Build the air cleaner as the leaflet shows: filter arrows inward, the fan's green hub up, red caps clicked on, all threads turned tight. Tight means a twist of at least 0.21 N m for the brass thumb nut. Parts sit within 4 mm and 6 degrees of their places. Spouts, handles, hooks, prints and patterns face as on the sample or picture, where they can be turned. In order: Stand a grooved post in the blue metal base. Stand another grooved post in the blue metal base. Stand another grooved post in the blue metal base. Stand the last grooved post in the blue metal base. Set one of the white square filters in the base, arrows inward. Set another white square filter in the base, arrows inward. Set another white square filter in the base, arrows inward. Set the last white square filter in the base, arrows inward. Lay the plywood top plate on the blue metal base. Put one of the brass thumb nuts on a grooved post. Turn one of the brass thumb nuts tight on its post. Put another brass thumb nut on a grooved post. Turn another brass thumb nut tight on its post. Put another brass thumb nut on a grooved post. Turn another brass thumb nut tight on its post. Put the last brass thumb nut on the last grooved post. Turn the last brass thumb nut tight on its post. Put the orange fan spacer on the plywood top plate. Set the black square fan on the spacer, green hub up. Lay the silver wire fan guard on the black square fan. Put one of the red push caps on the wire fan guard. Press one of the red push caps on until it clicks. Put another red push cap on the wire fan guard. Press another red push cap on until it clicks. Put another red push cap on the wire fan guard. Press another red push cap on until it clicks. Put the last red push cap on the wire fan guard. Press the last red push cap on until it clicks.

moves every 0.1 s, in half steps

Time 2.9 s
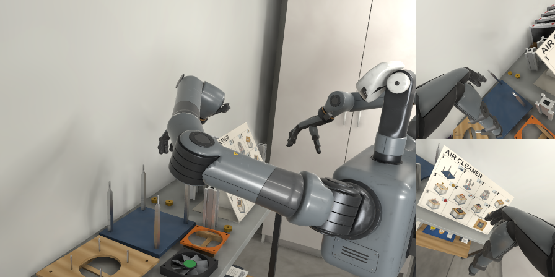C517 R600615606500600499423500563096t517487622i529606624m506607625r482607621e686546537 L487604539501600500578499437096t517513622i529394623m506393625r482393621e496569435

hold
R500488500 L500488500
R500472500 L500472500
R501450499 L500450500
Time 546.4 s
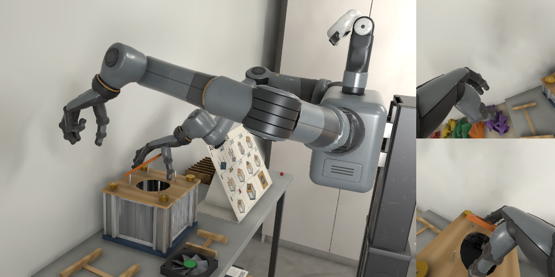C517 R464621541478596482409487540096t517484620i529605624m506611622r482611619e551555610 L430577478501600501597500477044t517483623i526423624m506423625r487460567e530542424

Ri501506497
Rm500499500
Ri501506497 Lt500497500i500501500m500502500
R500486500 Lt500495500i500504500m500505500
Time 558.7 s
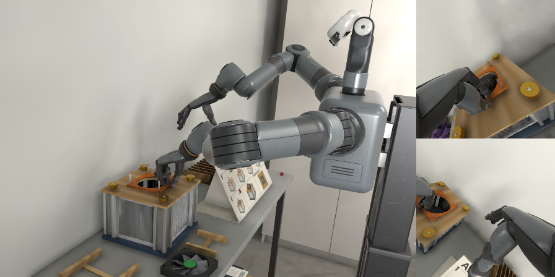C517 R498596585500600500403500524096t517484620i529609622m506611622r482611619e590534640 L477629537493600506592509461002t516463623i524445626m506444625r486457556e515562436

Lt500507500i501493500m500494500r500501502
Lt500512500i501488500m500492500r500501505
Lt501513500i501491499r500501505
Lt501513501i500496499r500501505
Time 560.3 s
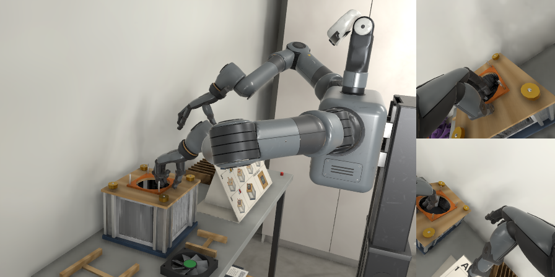C517 R498596585500600500403500524096t517484620i529609622m506611622r482611619e590532639 L477629537494600506592508461022t517474624i525435625m506436625r487459566e515561437

Re505454478
Re506452475
Re504452471 L501506497
Re503452470 Lt500503501
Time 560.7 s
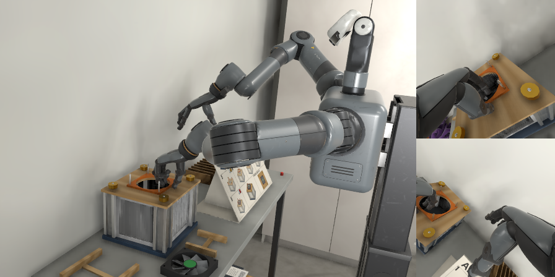C517 R498596585500600500403500524096t517484620i529609622m506611622r482611619e591521634 L477629537494600506592508461021t517473624i525435625m506436625r487459566e515561437

Re504452467
R499498498e503456465
R499498498e502472477 Lt499503500
Re500490491 Lt499503500
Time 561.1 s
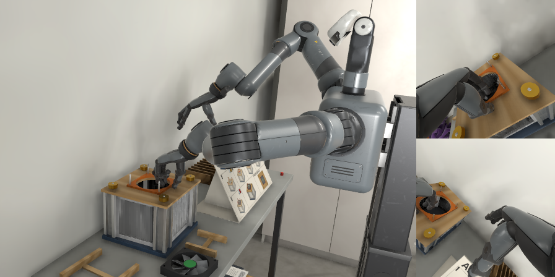C517 R498596585500600500403500524096t517484620i529609622m506611622r482611619e592513627 L477629537494600506592508461021t517472624i525435625m506436625r487459566e515561436

hold
hold
Lt499503500
R501502497t500498499i501505497m500502499r500502499 L501504497
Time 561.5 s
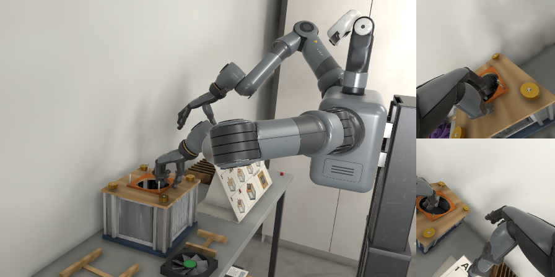C517 R498596585500600500403500524096t517484620i529609622m506611622r482611619e592512627 L477629537494600506592508461021t517473624i525435625m506436625r487459566e515561436

R506512484500494500500t500492496i501509494m500508495r499507496 L501488497
R511524466500486500500t500487494i501513492m500511493r499511493 L498468496
R521536446500478500500i501512492m500510493r499510493 L482450486500500500500t500499500
R527548432500474500500i501508494 L468444471t500496500
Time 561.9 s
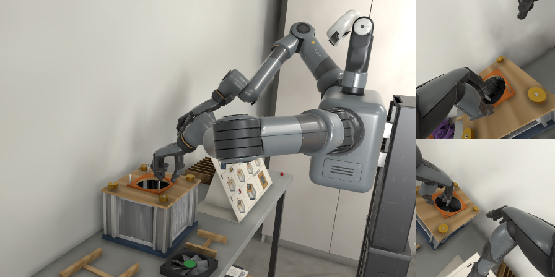C517 R501602576500600500401500512096t517472615i530618618m506621615r481621612e590514627 L474621535494600506592507461023t516475624i525435625m506436625r487459566e517558435

R531554421500470500500i501507494e463514491 L453442456499500498500
R532556414500468500500t500499499i501506495e457518489 L444444447496500497500
R532558414500466500500i501506495e453526489 L438446445496500497500
R531558417497466499500i501505495e448532489 L438448445496500497500
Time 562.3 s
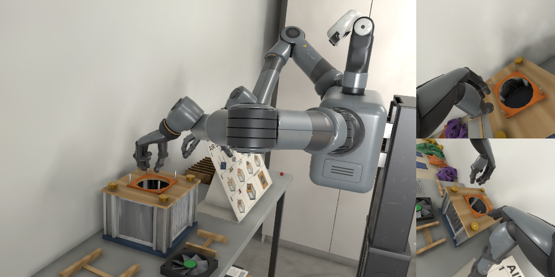C517 R508614558501600500401501487096t517470613i531621616m506623614r480623611e580518625 L462609523496600504592505461020t516471624i525435625m506436625r487459566e522551429

R532556418497468499500i501504496e447534485 L439446445496500497500
R531556417498468501500i500504496e441540479 L440446444496500497500
R522552412500466500500i500503496 L440448444496500497500
R512544408500464500500 L441448446496500497500
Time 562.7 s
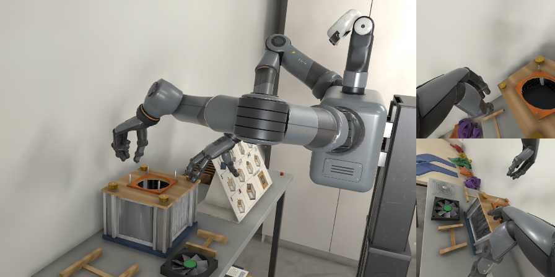C517 R514626539501600500407501463096t517470613i531624614m506623614r480623611e567526619 L449598511499600502592502461020t516471624i525435625m506436625r487459566e526546427

R497538406498464501500 L445452449496500497500
R487532407498464501500i500498500e446530442 L453458456
R477538409498464501500e448530432 L463468469499500498500
R472546414500466500500e450542431 L476478478
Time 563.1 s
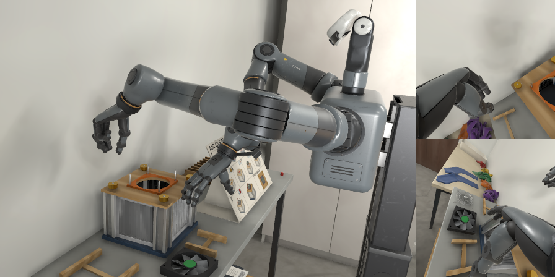C517 R511634519501600500421501439096t517470613i531622613m506623614r480623611e555533606 L440590503501600501592499461020t516471624i525435625m506436625r487459566e526544427

R469558420500468500500e454552431 L488490488497498499500
R465566426498470501500
R464570429498472501500 L501500502500500500500
R463568431498474501500
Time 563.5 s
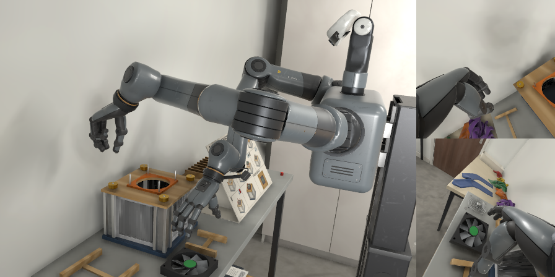C517 R504649502502600500436501423096t517470613i531622613m506623614r480623611e546545590 L439589502501600500592499461020t516471624i525435625m506436625r487459566e525544428

R466564434498474501500
R471560443499478503500
R481550465499486503500
R490538487
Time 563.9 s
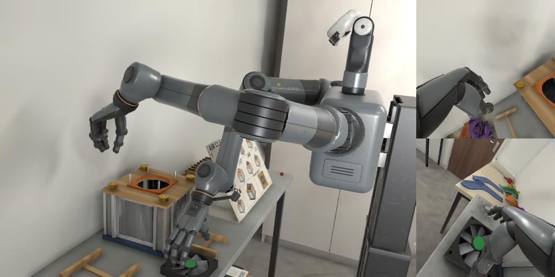C517 R499661491501600500448501415096t517470613i531622613m506623614r480623611e543556575 L439589502501600500592499461020t516471624i525435625m506436625r487459566e525544428

R494520501
R497506504
hold
hold
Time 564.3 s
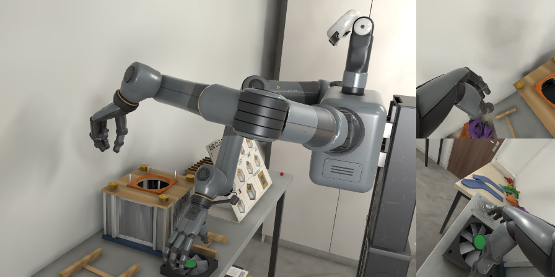C517 R499663492501600500448500415096t517470613i531622613m506623614r480623611e543559575 L439589502501600500592499461020t516471624i525435625m506436625r487459566e525544428

hold
hold
hold
R498498501
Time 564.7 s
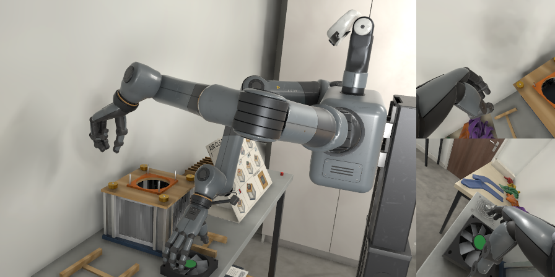C517 R499663492501600500448500415096t517470613i531622613m506623614r480623611e543559575 L439589502501600500592499461020t516471624i525435625m506436625r487459566e525544428

hold
R500500500
hold
hold
R501514502498500501500
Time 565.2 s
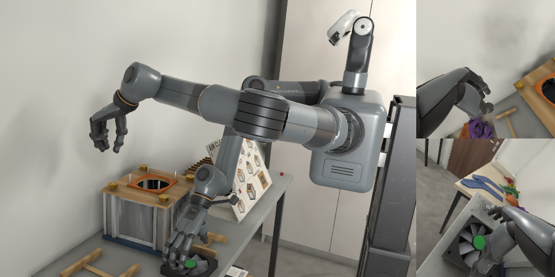C517 R499663492500600499448500415096t517470613i531622613m506623614r480623611e543559575 L439589502501600500592499461020t516471624i525435625m506436625r487459566e525544428

R501528502496500502500
R502536499496500502500 L500500500
R500534500
R502532499
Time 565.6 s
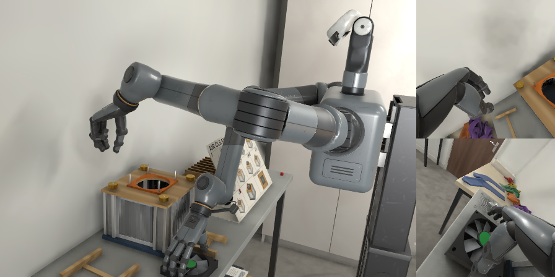C517 R499670492500600498448498415096t517470613i531622613m506623614r480623611e543568577 L439589502501600500592499461020t516471624i525435625m506436625r487459566e525544428

R500526500
R502514499
hold
hold
hold
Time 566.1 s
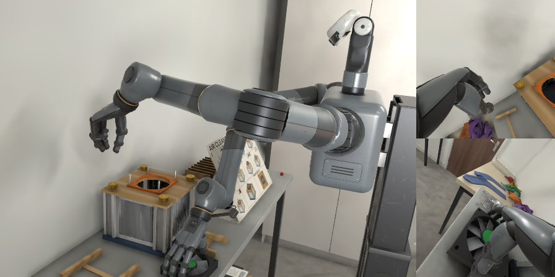C517 R499673491500600498448498415096t517470613i531622613m506623614r480623611e544571577 L439589502501600500592499461020t516471624i525435625m506436625r487459566e525544428

Rt500506503i499494504m500495504r501494504
Rt500512506i499489508m500489508r501489508
Rt500512506i499488508m500488508r501488508
R500502500t500508504i499495504m500492505r501493505
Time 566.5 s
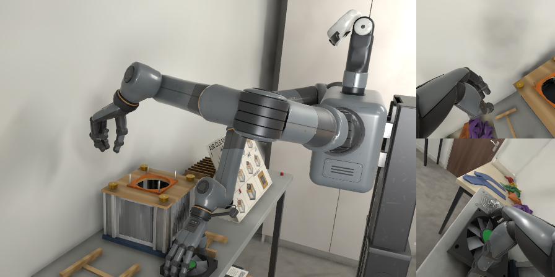C517 R499672491500600497448498415096t517475616i530618618m506615621r481615617e544571577 L439589502501600500592499461020t516471624i525435625m506436625r487459566e525544428

Rt500500501i500495501m500501498r500498501
R501506502500500500500t499501501i500494501r500497501
Rt499504502i499491504m500498500
Rt500508503m500496502
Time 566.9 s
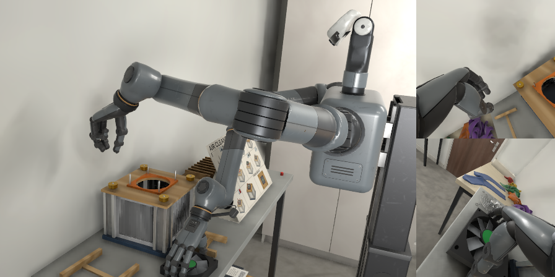C517 R499673491499600497448497415096t517475617i530615619m506614620r481614618e544572578 L439589502501600500592499461020t516471624i525435625m506436625r487459566e525544428

Rt500509503i500492504
Rt500510504r500499500
Rt500511504i500491503r500499500
R500500500
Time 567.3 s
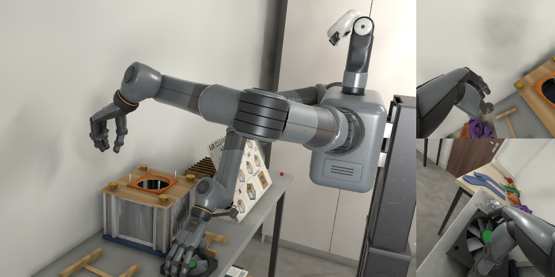C517 R499673491499600496448496415096t516477617i530614619m506613621r481613618e544572578 L439589502501600500592499461020t516471624i525435625m506436625r487459566e525544428

R500492500t500512505i500491504m500496501
R502484499t500513505i500490504
R500480500
R501484502t501515506i500489504m500496501r499499500
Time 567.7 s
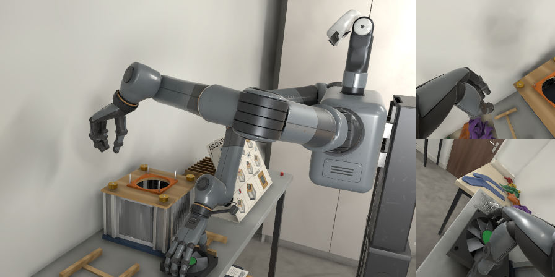C517 R499670491499600497448497415096t516477617i530614619m506612621r481613618e543569578 L439589502501600500592499461020t516471624i525435625m506436625r487459566e525544428

R501490502t501516506i500489504m500495501r499498501
hold
Rt501519506i500488504r499499500
Rt501520506i500488504m500494501r499498501
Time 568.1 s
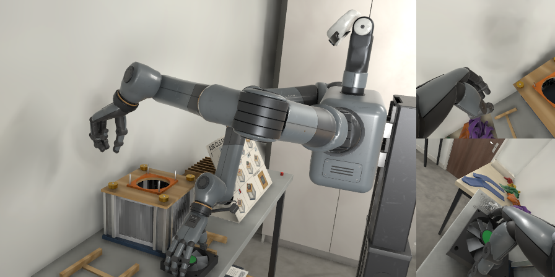C517 R499669492499600497448497415096t516478617i530614619m506612621r481613617e543568578 L439589502501600500592499461020t516471624i525435625m506436625r487459566e525544428

R500488500i500487504r499497501
R502468499500502500500t501520506i500486504m500493501r499497501
R500442500500504500500i500486504r499497501
R500420500500506500500i500487504r499497501e500424500
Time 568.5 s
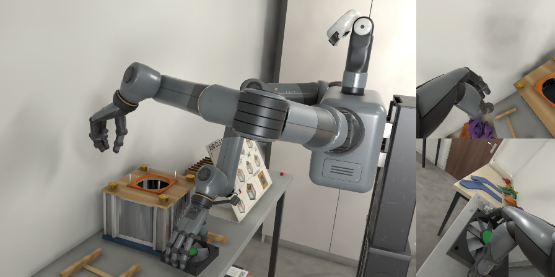C517 R499660492499600497446497416096t516479617i530613619m506612621r481613618e543562579 L439589502501600500592499461020t516471624i525435625m506436625r487459566e525544428

R500404500500508500500i500487505r499498501e505406497
R502396499500510500500i500487505r499498501e514394493
R502392499500510500500i500487505r499498501
R502390499500508500500t501519506i500486505m500493502r499497501
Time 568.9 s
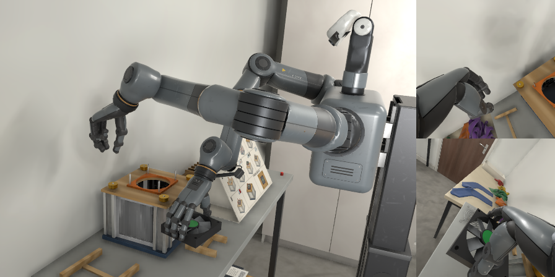C517 R499638492499600497440497420096t517479618i530614619m506612621r481613618e546540578 L439589502501600500592499461020t516471624i525435625m506436625r487459566e525544428

R499392503500510500500i500486505r499497501
R495394509500514500500i500486505r499497501
R487404519499520498500i500487504r499497501
R477422535499530498500i500487504r499497501
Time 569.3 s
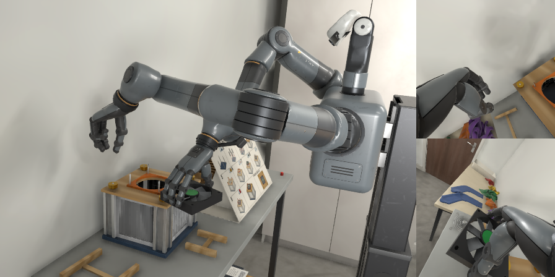C517 R497618494499600497432497427096t517479618i530614619m506612622r481613618e556518573 L439589502501600500592499461020t516471624i525435625m506436625r487459566e525544428

R468450549500534500500i500487504r498497501
R462476556500536500500i500487504r498497501
R459494559500538500500i501487504r498497501e507490506
R458498560500538500500i501487504r498497501e504494505
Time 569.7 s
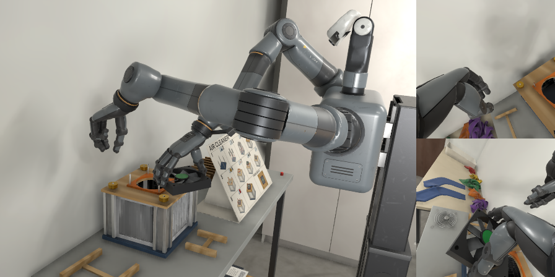C517 R488612507498600497413497451096t517479618i530613619m506612622r481613618e561512574 L439589502501600500592499461020t516471624i525435625m506436625r487459566e525544428

R459500559500536500500i501487504r498498501
R463500557500536500500i501487504r498498501
R461498558500536500500i501487505r498497501
R459498559500536500500i501488505r498497501e500500496
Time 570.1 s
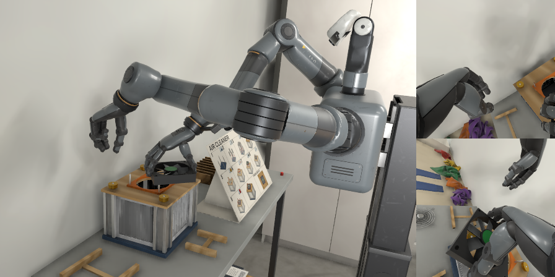C517 R480612518498600497404497474096t517479618i530613619m506612622r481613618e560512576 L439589502501600500592499461020t516471624i525435625m506436625r487459566e525544428

R461500558500538500500i501487505r498497501e498502492
R460500556500538500500t500519506i501487504m500492501r498497501e497504493
R460498556501536502500i501487504r498497501e493508494
R461498558501536502500i501487504r498497501e492510497
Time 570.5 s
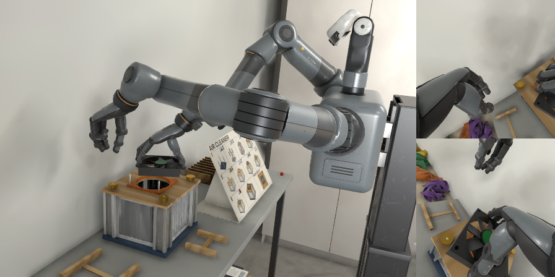C517 R470612532497600498400497505096t517479618i530613619m506612621r481613618e560513574 L439589502501600500592499461020t516471624i525435625m506436625r487459566e525544428

R464500555500536500500i501488504r498498501e489514496
R468502549498536501500i501488504r498498501e488516494
R475504536501536502500i501488505r498497501e487518495
R486508518501534502500i501488505r498497501e485522501
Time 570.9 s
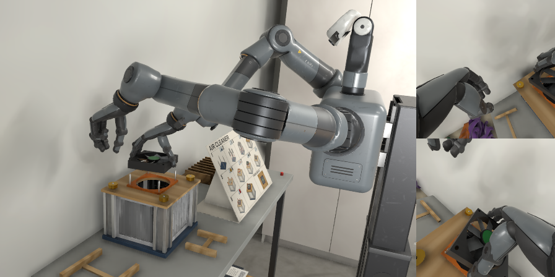C517 R464613542496600498405497532096t517479618i530614619m506612621r481613618e557516574 L439589502501600500592499461020t516471624i525435625m506436625r487459566e525544428

R495514504500526500500i501487505m500492502r498497501e486522502
R501518502500516500500i501487504r498497501e486522504
R502514499501508502500i501487504r498497501e491514504
R502508499i502487504r497497501
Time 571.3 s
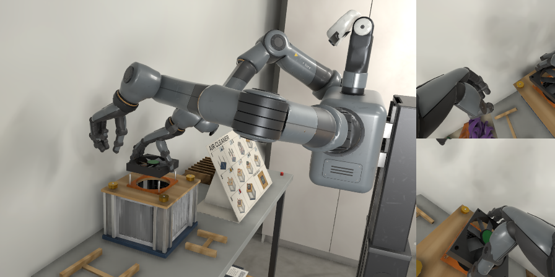C517 R464616542495600499410496543096t517479618i530613619m506612622r481613618e554521575 L439589502501600500592499461020t516471624i525435625m506436625r487459566e525544428

Ri502488504r497498501
Ri502488504r497498501
Ri502488504r497497501
Ri502488504r497497501
Ri502488504r497497501
R500506500504500498500i502488504r497497501
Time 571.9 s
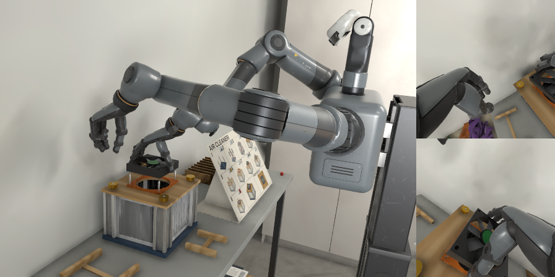C517 R464616542495600499409496542096t517479618i530613619m506612622r481613618e554521575 L439589502501600500592499461020t516471624i525435625m506436625r487459566e525544428

R502514499506500499500i502488504r497497501e490516502
R502518499i502488504r497497501e489518510
R500512500502500499500i502488504r497497501e492516511
R501506502i502488504r497498501
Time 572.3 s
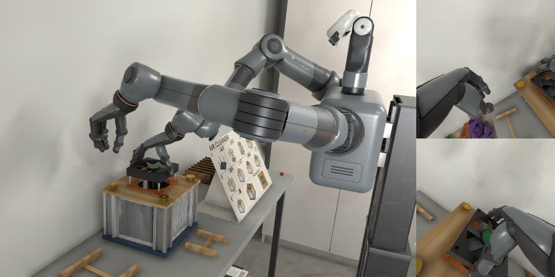C517 R464620542497600502409496542096t517479618i530613619m506612622r481613618e552524576 L439589502501600500592499461020t516471624i525435625m506436625r487459566e525544428

Ri502488504r497498501
Ri502488504r497497501
Ri502488504r497497501
R500500500i502488504r497497501
